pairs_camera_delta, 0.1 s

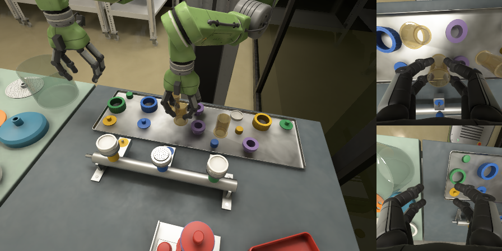R -312 -155 605, -4 65 76, 100 9 -3, 60, tips 18 -38 146, 18 38 146, -18 38 147, -18 -38 146. L -21 -45 619, -3 65 76, 97 22 -14, 17, tips 19 15 146, 18 -18 146, -18 -18 146, -18 17 146. Base. Camera 518, 4 -65 -76

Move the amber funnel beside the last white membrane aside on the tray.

R: position x=+0 y=+0 z=+0 grip=+1 thumb thumb_x=+0 thumb_y=+0 thumb_z=+0 index index_x=+0 index_y=+0 index_z=+0 middle middle_x=+0 middle_y=+0 middle_z=+0 ring ring_x=+0 ring_y=-1 ring_z=+0 | L: position x=+0 y=+12 z=+14 rotation rx=-0.2 ry=-0.4 rz=+0.3 grip=-14 thumb thumb_x=-1 thumb_y=-11 thumb_z=-4 index index_x=+0 index_y=+16 index_z=-6 middle middle_x=+0 middle_y=+15 middle_z=-5 ring ring_x=+0 ring_y=-14 ring_z=-6 | base forward=+0 left=+0 turn_left=+0.0
